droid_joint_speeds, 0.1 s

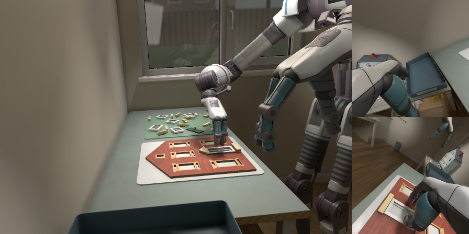R joints 42 38 -56 103 67 -60 -30, 553 -39 70, 0 0 -100, 23 97 0, 39, tips 21 29 153, 30 88 155, 6 88 154. L joints 32 58 -15 102 52 -73 19, 673 483 282, 0 0 -100, -100 0 0, 119, tips 21 13 152, 30 -130 154, 6 -130 154. Torso joints 569. Base. Camera 977 780 418, -28 -92 -26, -95 30 -5

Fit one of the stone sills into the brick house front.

[0.00, 0.00, 0.00, 0.00, 0.00, 0.00, 0.00, 0.58, 0.000, -0.102, 0.011, -0.025, 0.118, 0.006, 0.005, -0.110, -0.125, 0.00, 0.00, 0.00, 0.00, 0.00, 0.00, 0.00, 0.00, 0.000, 0.000, 0.000, 0.000, 0.000, 0.000, 0.000, 0.000, 0.000, 0.000, 0.000, 0.000, 0.00]
